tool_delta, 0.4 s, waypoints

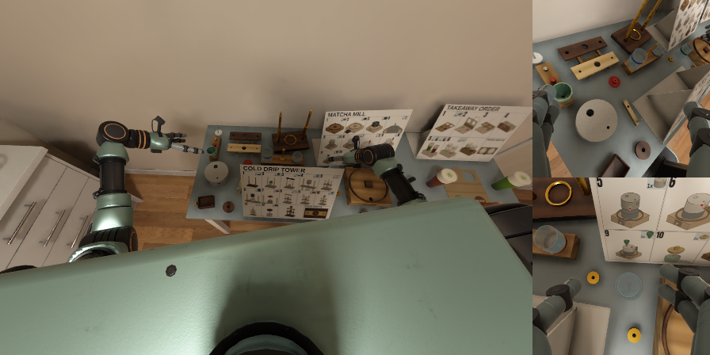R 347 708 436, -11 87 48, 99 4 15, 80, tips 0 -50 146, 12 47 147, -12 47 147. L -298 576 418, 65 67 37, 69 -31 -65, 126, tips 0 75 145, 12 -74 147, -12 -74 147. Base. Camera 891, 0 90 43, 100 0 0

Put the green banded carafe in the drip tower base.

R477509547495497499494t500502500i500498500m500498500 L500500500 B500500500
